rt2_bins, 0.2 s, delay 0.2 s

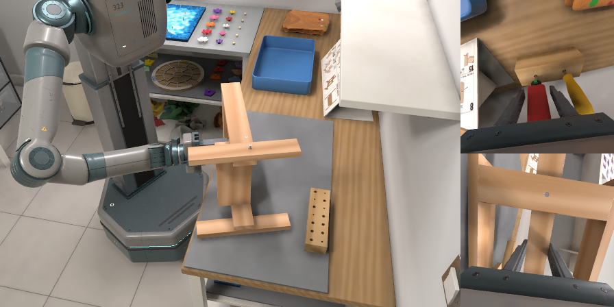R 589 -15 958, 65 76 0, -4 4 100, 50. L 419 985 927, 50 22 -84, -40 92 0, 66. Base. Camera 1178 -665 1818, -49 51 -71, 73 68 -1

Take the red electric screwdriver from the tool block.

0 128 128 128 128 128 128 176 128 128 128 128 128 128 123 128 128 128
